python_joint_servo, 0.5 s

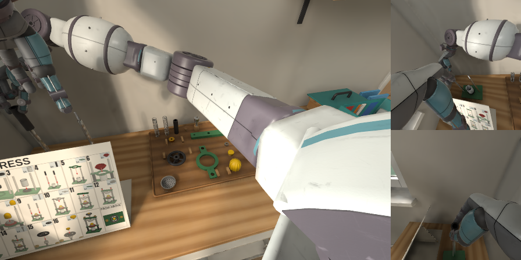R joints 107 32 -66 65 105 -71 -1, 887 -80 335, -32 37 -87, 77 64 -1, 7, tips 22 39 153, 24 76 154, 9 56 79. L joints 131 18 -80 112 72 -100 90, 618 -133 455, 0 0 -100, -100 1 0, 119, tips 22 14 152, 30 -130 154, 6 -130 154. Torso joints 453. Base. Head -52 42. Camera 181 -66 638, 46 -59 -66, -79 -62 0
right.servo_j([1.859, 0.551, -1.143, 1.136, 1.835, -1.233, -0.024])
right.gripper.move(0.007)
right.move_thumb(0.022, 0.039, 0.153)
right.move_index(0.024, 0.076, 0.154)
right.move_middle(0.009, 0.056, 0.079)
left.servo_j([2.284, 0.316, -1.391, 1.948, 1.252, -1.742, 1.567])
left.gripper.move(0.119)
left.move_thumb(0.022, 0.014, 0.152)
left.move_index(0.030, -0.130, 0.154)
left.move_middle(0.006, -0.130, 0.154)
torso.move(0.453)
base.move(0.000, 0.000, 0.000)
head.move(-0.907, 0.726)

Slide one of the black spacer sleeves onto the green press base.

right.servo_j([1.865, 0.540, -1.141, 1.115, 1.836, -1.240, -0.033])
right.gripper.move(0.000)
right.move_thumb(0.025, 0.055, 0.148)
right.move_index(0.027, 0.059, 0.148)
